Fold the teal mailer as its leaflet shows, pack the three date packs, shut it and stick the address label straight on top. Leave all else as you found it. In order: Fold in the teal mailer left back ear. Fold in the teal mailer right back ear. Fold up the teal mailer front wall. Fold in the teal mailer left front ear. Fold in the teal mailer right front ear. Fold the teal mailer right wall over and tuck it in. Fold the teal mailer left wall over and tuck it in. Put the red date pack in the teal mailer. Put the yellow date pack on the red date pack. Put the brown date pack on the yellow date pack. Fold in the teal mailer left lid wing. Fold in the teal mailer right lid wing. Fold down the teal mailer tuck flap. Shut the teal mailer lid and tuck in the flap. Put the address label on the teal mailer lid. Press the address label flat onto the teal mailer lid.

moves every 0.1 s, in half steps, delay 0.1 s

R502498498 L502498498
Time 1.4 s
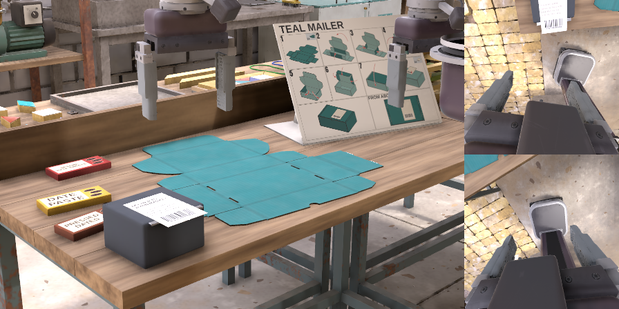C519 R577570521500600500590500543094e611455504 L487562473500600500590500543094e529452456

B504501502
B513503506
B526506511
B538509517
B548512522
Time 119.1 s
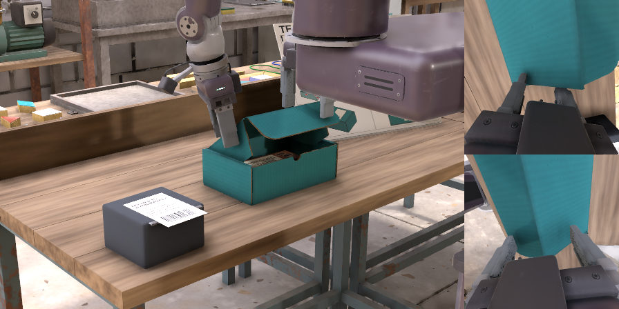C519 R537590581501600500437500577093e562471564 L500601566520597511528505404050e505483530

R484530511500500502500
R489522514500500502484
R489514516503500505500
R489510514507500507496
R492510511
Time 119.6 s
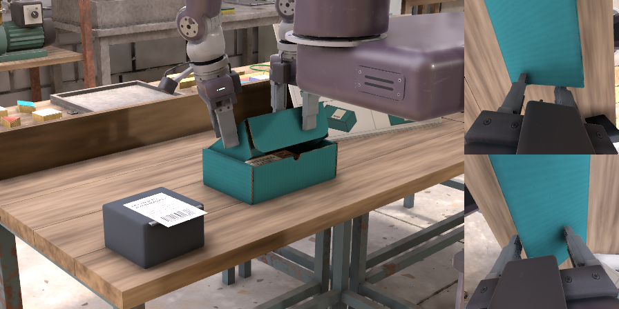C519 R532597583500600501437499578074e558478566 L500601566520597511528505404049e505483530

R497510504505500505500 L500494498
R503510496 L484472485500498502500
R508512491504500503500 L467448470497494504500
R511516486 L462450463493484507500
R515520482496502497523 L465466466490474511500
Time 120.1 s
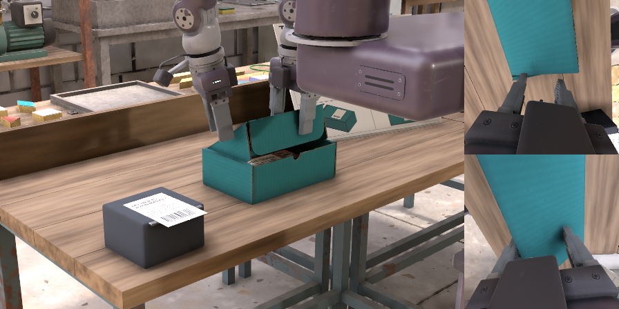C519 R531599584496600506437493577072e558479566 L497596563518598511530505405049e504479527

R520518479491502492500 L469478468486468514500
R522516475487500492500 L471482469483466515500
R517512483 L471482469485464518500
L472484471485466518500
L483488479490478511500
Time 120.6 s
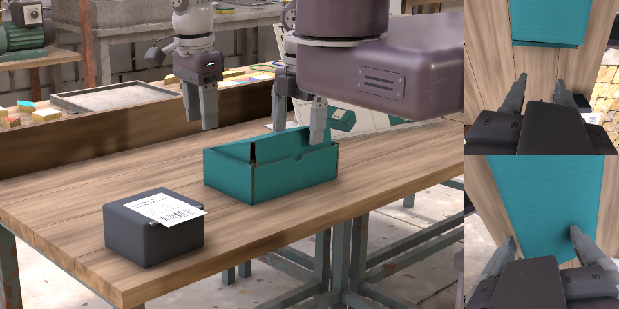C519 R534602580499600501437498578094e557481566 L488589555505600504555501416049e504471524

L495494491495492505500
hold
hold
hold
hold
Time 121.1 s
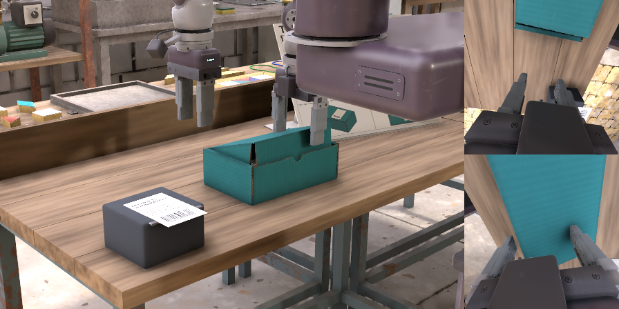C519 R534603580498600501437498578094e557481566 L486588553500600500562500422049e504469524

hold
L503498496
hold
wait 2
R509510495 L495518483500500500491
R511520496499502496500 L488538465500500500481
